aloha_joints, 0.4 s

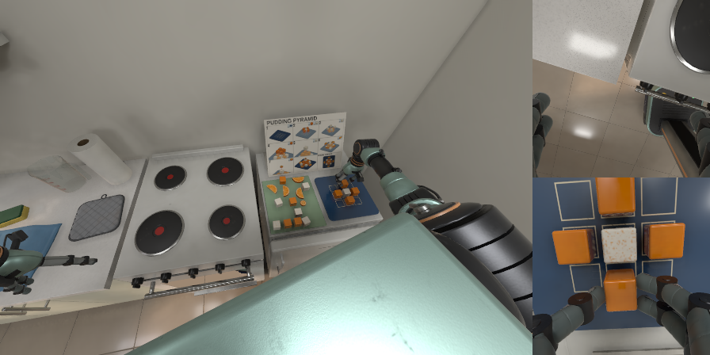R joints 11 45 61 45 -80 -95, 422 -596 61, 0 0 -100, 27 96 0, 27, tips 0 -23 145, 12 21 146, -12 22 146. L joints 4 59 107 62 -102 105, 419 457 244, 0 0 -100, 0 -100 0, 126, tips 0 75 145, 12 -74 147, -12 -74 147. Torso joints 888. Base. Head -24 54. Camera 120 -30 790, 54 -24 -81, -41 -91 0
[0.062, 1.038, 1.875, 1.075, -1.782, 1.838, 1.00, 0.000, 0.075, 0.145, 0.012, -0.074, 0.147, -0.012, -0.074, 0.147, 0.189, 0.793, 1.060, 0.786, -1.397, -1.662, 0.21, 0.000, -0.023, 0.145, 0.012, 0.021, 0.146, -0.012, 0.022, 0.146, 0.888, 0.000, 0.000, 0.000, -0.419, 0.937]

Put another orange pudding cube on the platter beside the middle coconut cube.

[0.061, 1.040, 1.876, 1.077, -1.781, 1.839, 1.00, 0.000, 0.075, 0.145, 0.012, -0.074, 0.147, -0.012, -0.074, 0.147, 0.211, 0.762, 0.998, 0.755, -1.360, -1.693, 0.10, 0.000, -0.020, 0.144, 0.012, 0.019, 0.146, -0.012, 0.020, 0.146, 0.888, 0.000, 0.000, 0.000, -0.419, 0.937]
